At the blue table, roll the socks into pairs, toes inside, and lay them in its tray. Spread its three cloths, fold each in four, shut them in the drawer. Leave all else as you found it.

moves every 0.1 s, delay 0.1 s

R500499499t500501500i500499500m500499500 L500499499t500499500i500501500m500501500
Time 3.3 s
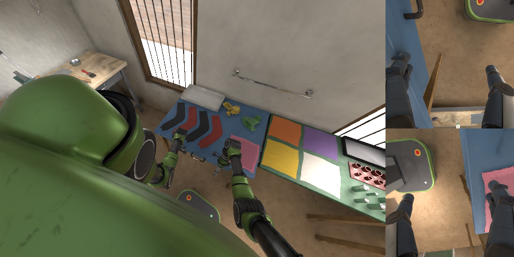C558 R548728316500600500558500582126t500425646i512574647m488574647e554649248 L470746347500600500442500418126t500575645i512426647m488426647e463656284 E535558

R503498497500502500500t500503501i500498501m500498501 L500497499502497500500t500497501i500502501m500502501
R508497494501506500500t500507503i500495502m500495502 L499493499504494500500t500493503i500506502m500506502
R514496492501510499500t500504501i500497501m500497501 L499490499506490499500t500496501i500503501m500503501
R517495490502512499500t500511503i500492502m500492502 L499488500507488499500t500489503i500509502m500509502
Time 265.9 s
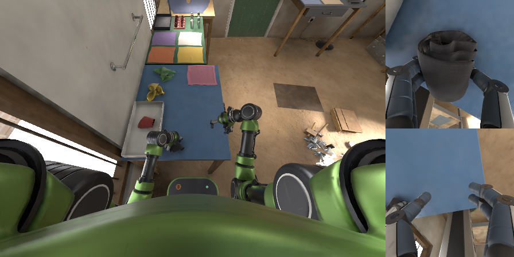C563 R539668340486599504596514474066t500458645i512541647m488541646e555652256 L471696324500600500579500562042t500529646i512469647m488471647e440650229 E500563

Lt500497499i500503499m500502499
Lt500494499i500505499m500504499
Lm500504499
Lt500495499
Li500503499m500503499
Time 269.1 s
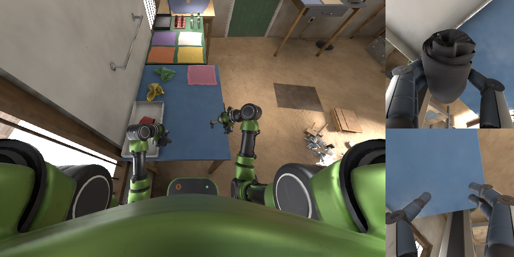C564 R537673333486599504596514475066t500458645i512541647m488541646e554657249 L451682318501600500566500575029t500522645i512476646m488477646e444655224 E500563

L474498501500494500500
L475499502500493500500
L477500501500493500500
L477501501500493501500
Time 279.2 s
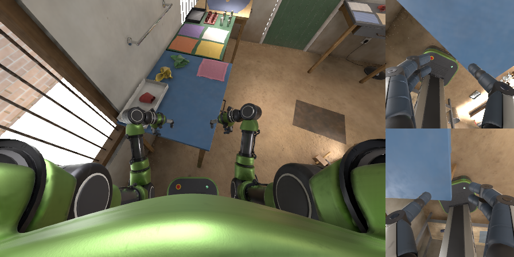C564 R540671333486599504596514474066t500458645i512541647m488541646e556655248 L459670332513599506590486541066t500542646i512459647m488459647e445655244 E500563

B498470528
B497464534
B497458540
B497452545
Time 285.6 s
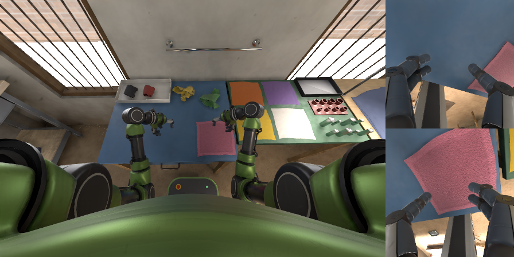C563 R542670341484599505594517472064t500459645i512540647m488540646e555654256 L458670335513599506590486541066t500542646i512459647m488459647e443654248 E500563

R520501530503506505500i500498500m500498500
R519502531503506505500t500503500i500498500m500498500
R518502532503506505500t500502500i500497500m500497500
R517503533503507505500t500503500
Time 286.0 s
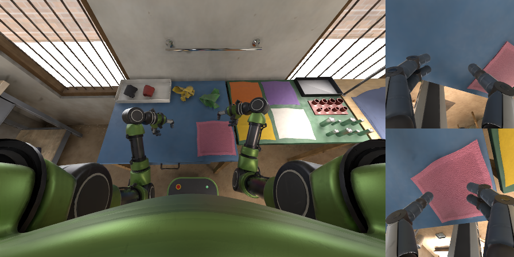C563 R549671352478597509591523466058t500462645i512537647m488538646e558653263 L458670335513599506590486541066t500542646i512459647m488459647e443654247 E500563

R516504533503507505500i500497500m500497500
R514504532504508506500t500503500
R513505532504508506500i500497500m500497500
R511506531504508506500t500503500
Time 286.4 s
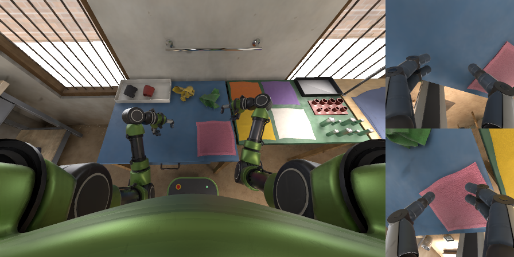C563 R554672364473595515586531460053t500465645i512534647m488535647e561651270 L458670335513599506590486541066t500542646i512459647m488459647e443654247 E500563

R510506531504508506500i500497500m500497500
R508507529504508506500t500503500
R506507528504508506500t500505499i500496499m500496499
R505507527504508506500t500501500i500499500m500499500
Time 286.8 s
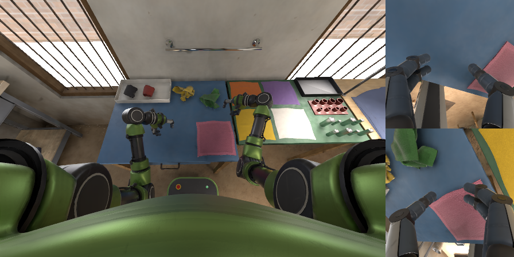C563 R558675375467592521579539453047t500468646i512532647m488532647e563649275 L458670335513599506590486541066t500542646i512459647m488459647e443654247 E500563

R504507526503508506500t500504499i500496499m500496499
R504508523503507506500t500500501i500500501m500500501
R503508522504507506500t500504500i500497500m500498500
R500509520505505507500t500502500m500498500
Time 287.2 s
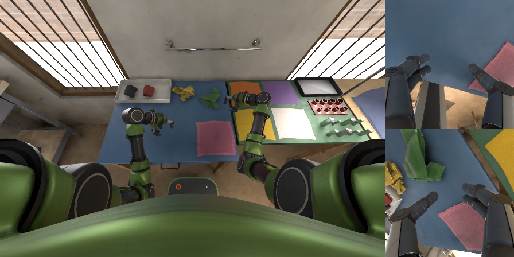C563 R559677385463589528572546448041t500471645i512529646m488529646e565647279 L458670335513599506590486541066t500542646i512459647m488459647e443654247 E500563

R496511518507502508500m500498500
R490513517507500509500t500505499i500496499m500496499
R485514516508499509500t500504500i500495500m500496500
R481515515507499509500m500496500
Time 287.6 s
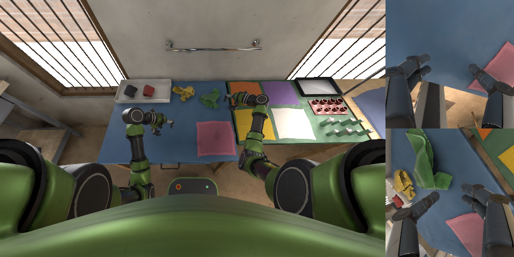C563 R558681392456583535565556449036t500474645i512527646m488527646e566646282 L458670335513599506590486541066t500542646i512459647m488459647e443654247 E500563

R479515513507498509500t500502501i500496501m500497501
R479514512507499508500m500496500
R480512509506499507500t500502500i500499500m500499500
R487508505t500506498i500496499m500496499
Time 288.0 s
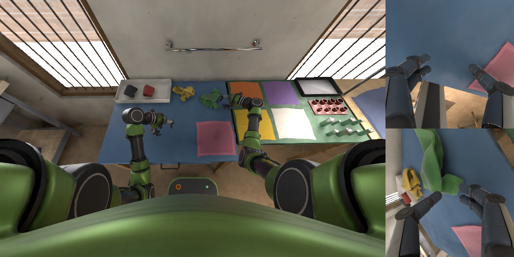C563 R551686397447574541559567455028t500478646i512522647m488523647e566645285 L458670335513599506590486541066t500542646i512459647m488459647e443654247 E500563

R493503502t500501500i500499500m500498500
Rt500499500
hold
hold
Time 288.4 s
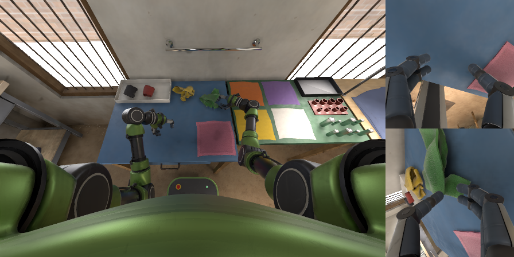C563 R548689399444571543557570457023t500480645i512520647m488520646e565644286 L458670335513599506590486541066t500542646i512459647m488459647e443654247 E500563

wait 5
R498499501
R496500502
R494501503
R493502504
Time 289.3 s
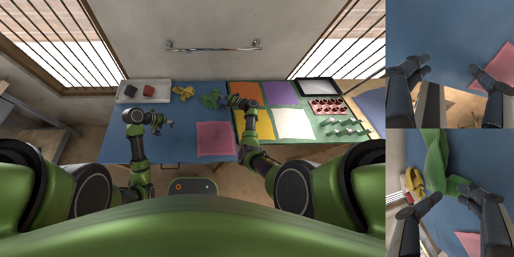C563 R547689400444571543557570457025t500478645i512521647m488520646e565644287 L458670335513599506590486541066t500542646i512459647m488459647e443654247 E500563

R492502504
R492501504
R492501504
R491500505
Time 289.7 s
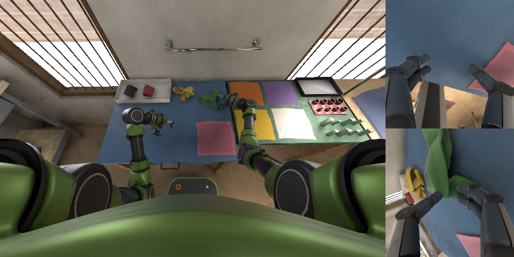C563 R545690401444571543557570457025t500478645i512521647m488520646e564643288 L458670335513599506590486541066t500542646i512459647m488459647e443654247 E500563

R491500505
R492499505
R492499505
R493499505
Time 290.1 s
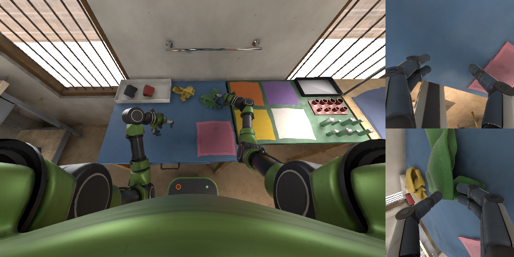C563 R542690403444571543557570457025t500478645i512521647m488520646e564643290 L458670335513599506590486541066t500542646i512459647m488459647e443654247 E500563

R493499504
R494499503
hold
hold
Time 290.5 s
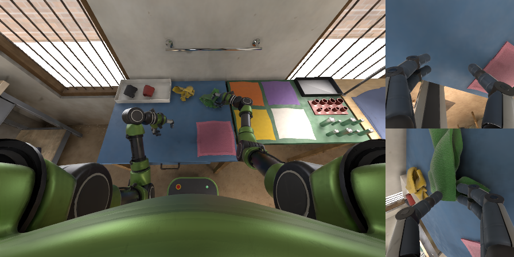C563 R539690405444571543557570457025t500478645i512521647m488520646e563642291 L458670335513599506590486541066t500542646i512459647m488459647e443654247 E500563

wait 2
Rt500502500i500497500m500498500
Rt500504499i500496499m500497499
Rt500509497i500492497m500493498
Rt500512495i500490496m500490497
R499498500t500510497
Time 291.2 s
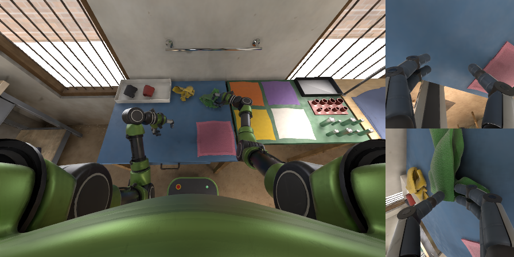C563 R539690405444571543557570457014t500484643i512515645m488516645e563642292 L458670335513599506590486541066t500542646i512459647m488459647e443654247 E500563

Ri500494499
Rt500503500m500496500
Rt500503500i500497500m500497500
R500498499i500497500m500497500
Rt500504499i500496500m500496499
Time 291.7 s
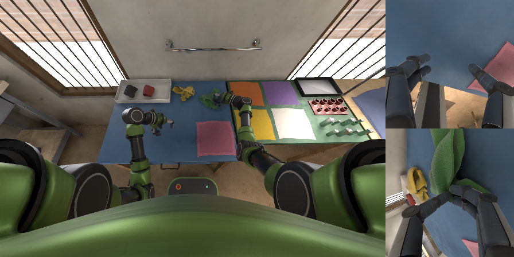C563 R539690406444571543557570457000t500493641i512508643m488509644e563642292 L458670335513599506590486541066t500542646i512459647m488459647e443654247 E500563

R499498499t500504499
R499498499i500496499m500496499
Rt500505499m500495499
R500498500i500496499
Rt500505498
Rt500506498i500495499m500494498
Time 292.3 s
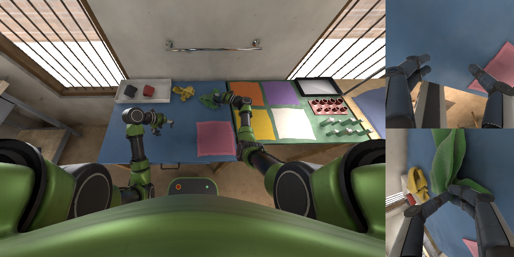C563 R539689406444571543557570457000t500494642i512506644m488508645e563642292 L458670335513599506590486541066t500542646i512459647m488459647e443654247 E500563

hold
Ri500495498
Rt500507497i500495498m500493498
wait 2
R500492500501500501500i500494498m500493497
R500485501
R500479501
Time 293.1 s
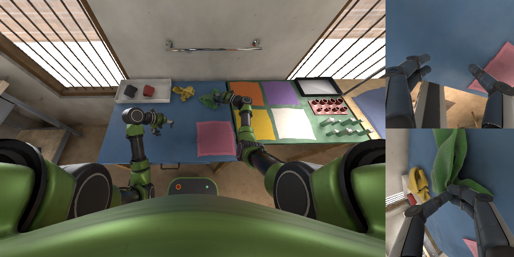C563 R539688406444571543556571457000t500494643i512505645m488507645e563642292 L458670335513599506590486541066t500542646i512459647m488459647e443654247 E500563

R499476502501500501500
R499475502m500493497
R498473501
R498472501501500501500
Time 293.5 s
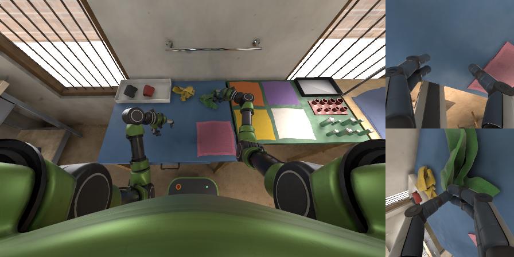C563 R539680407443570544556572458000t500494643i512504645m488507645e563642291 L458670335513599506590486541066t500542646i512459647m488459647e443654247 E500563

R498471500
R498471500501500502500
R497470500
R497469500501500502500
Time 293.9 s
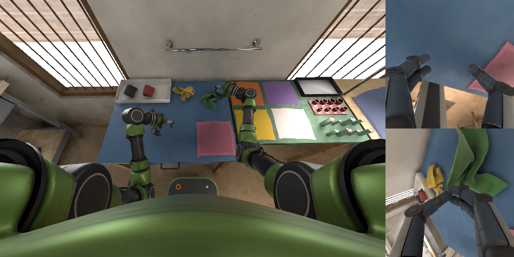C563 R538670407442568544555573459000t500494643i512504645m488507645e563642291 L458670335513599506590486541066t500542646i512459647m488459647e443654247 E500563

R497468500
R496467499501500501500
R495466499502500502500
R494465497
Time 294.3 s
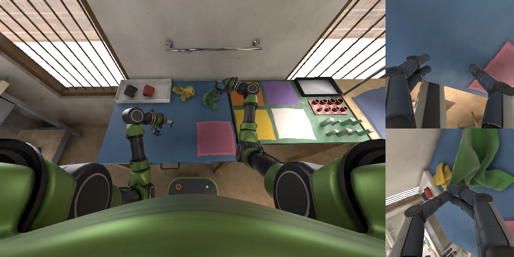C563 R537659408441567545554574459000t500494643i512504645m488507645e562642291 L458670335513599506590486541066t500542646i512459647m488459647e443654247 E500563

R492464496
R490462494501501501500
R489461493501501502500
R488461492501501502500
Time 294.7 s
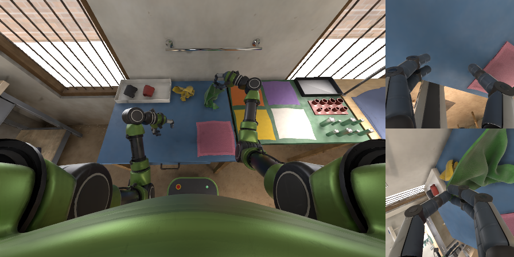C563 R534646407440566546552575460000t500494643i512504645m488507645e562642291 L458670335513599506590486541066t500542646i512459647m488459647e443654247 E500563

R486462491501501502500
R484463490
R483465488502501501500
R483467488502501502500
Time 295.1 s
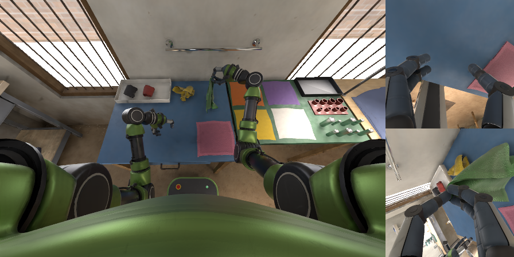C563 R529633404440564548550577460000t500494643i512504645m488507645e560643290 L458670335513599506590486541066t500542646i512459647m488459647e443654247 E500563

R482471487
R481474487501500502500
R481479487501501502500
R481482487
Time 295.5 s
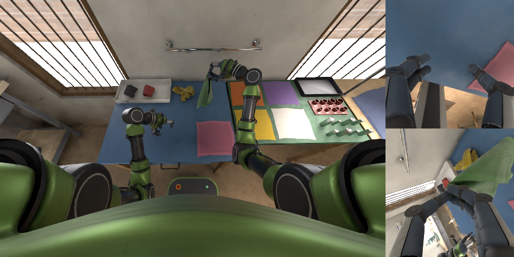C563 R523624400439562549548578461000t500494643i512504645m488507645e558643290 L458670335513599506590486541066t500542646i512459647m488459647e443654247 E500563

R480485486501502501500
R479486485501502501500
R478487484501502501500
R477488483501502501500
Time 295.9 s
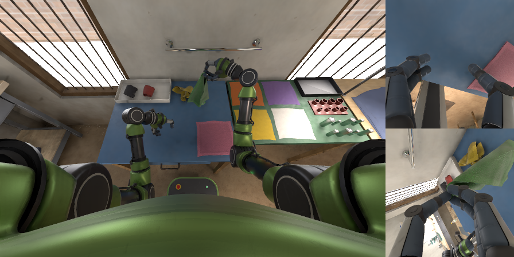C563 R516618395439561551547579461000t500494643i512504645m488507645e555645287 L458670335513599506590486541066t500542646i512459647m488459647e443654247 E500563

R476489482501502501500
R476490481501502501500
R476490481
R475492480501501501500
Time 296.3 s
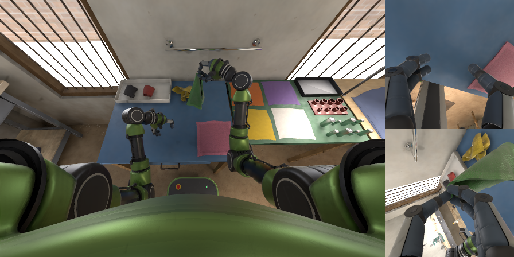C563 R508615390440560553545580460000t500494643i512504645m488507645e552646284 L458670335513599506590486541066t500542646i512459647m488459647e443654247 E500563

R475492480501501501500
R476494480501502501500
R477495481501502501500
R477496481
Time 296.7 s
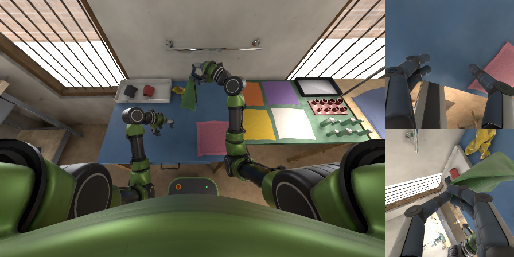C563 R499613383441559555543581460000t500494643i512504645m488507645e549648279 L458670335513599506590486541066t500542646i512459647m488459647e443654247 E500563

R478497482501501501500
R479498483501501501500
R481498484
R487499489
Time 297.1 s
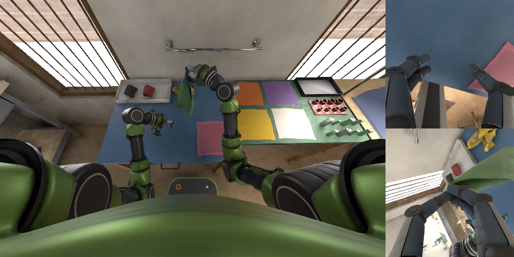C563 R491612377441558557542582461000t500494643i512504645m488507645e547649275 L458670335513599506590486541066t500542646i512459647m488459647e443654247 E500563

hold
hold
R500499499500501500500
hold
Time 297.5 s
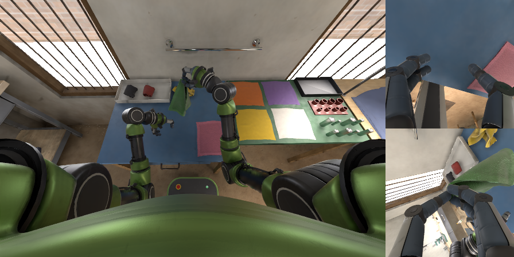C563 R489612376441557557542582461000t500494643i512504645m488507645e546650273 L458670335513599506590486541066t500542646i512459647m488459647e443654247 E500563

hold
hold
hold
hold
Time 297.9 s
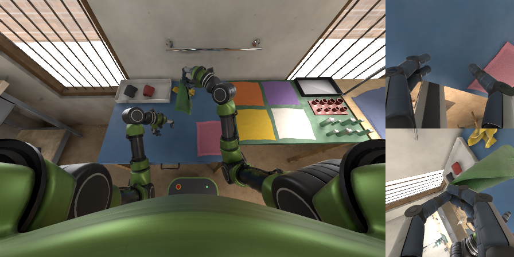C563 R489612376441557557541582460000t500494643i512504645m488507645e546650273 L458670335513599506590486541066t500542646i512459647m488459647e443654247 E500563

hold
hold
hold
hold
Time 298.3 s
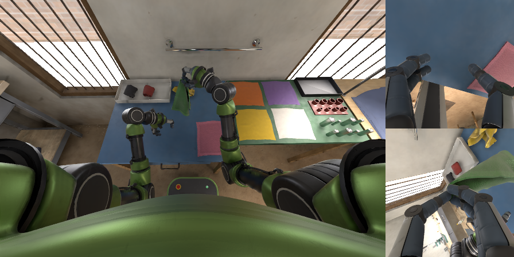C563 R489612376441557557541582460000t500494643i512504645m488507645e546650273 L458670335513599506590486541066t500542646i512459647m488459647e443654247 E500563

hold
hold
hold
hold
